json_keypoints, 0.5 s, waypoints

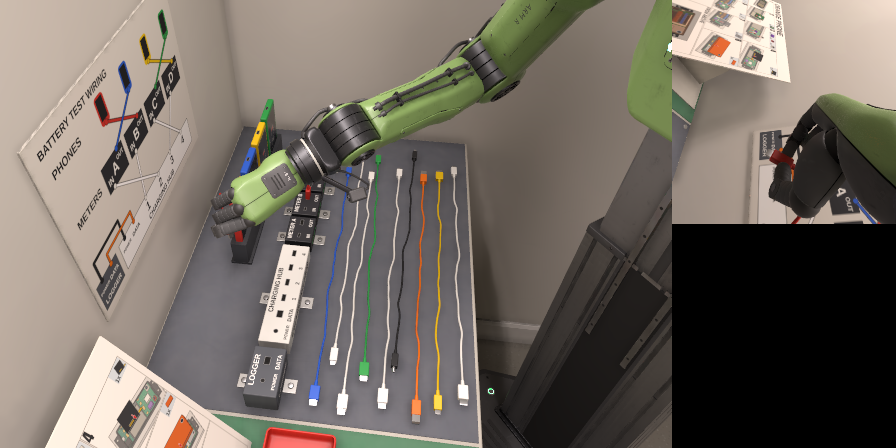R 506 -335 248, 59 -49 -64, 78 55 29, 2, tips 19 34 106, 18 57 107, 7 46 62, -10 44 55. Base. Camera 631 219 824, -34 -60 -73, -87 49 0
{"arm": {"points": [435.7, -275.7, 325.0, 497.4, -341.1, 244.8, 514.7, -329.0, 251.2], "thumb": [18.6, 34.2, 105.9], "index": [18.5, 57.1, 107.5], "middle": [6.7, 45.6, 62.2], "ring": [-10.0, 43.6, 55.3]}, "base": [0.0, 0.0, 0.000]}

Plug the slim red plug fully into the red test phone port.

{"arm": {"points": [374.4, -319.6, 255.7, 448.3, -395.3, 198.2, 461.1, -379.9, 197.9], "thumb": [19.0, 41.5, 102.1], "index": [19.8, 50.0, 102.8], "middle": [6.8, 45.7, 62.2], "ring": [-9.9, 43.0, 55.7]}}
